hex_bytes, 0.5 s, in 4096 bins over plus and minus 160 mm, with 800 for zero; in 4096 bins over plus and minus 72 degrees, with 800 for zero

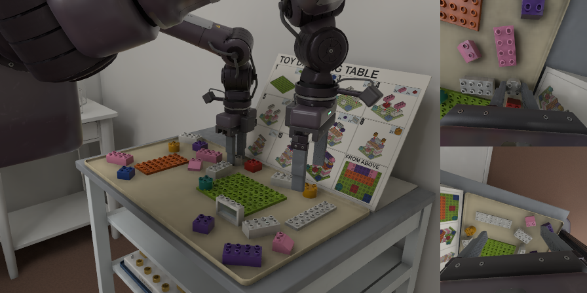R 156 287 646, 0 100 0, -47 0 -88, 110. L 43 396 977, 0 100 0, 64 0 77, 31. Base. Camera 422, 0 35 94, 100 0 0

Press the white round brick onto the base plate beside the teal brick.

8008008008008008000007D57C9687804804808D0A800800800
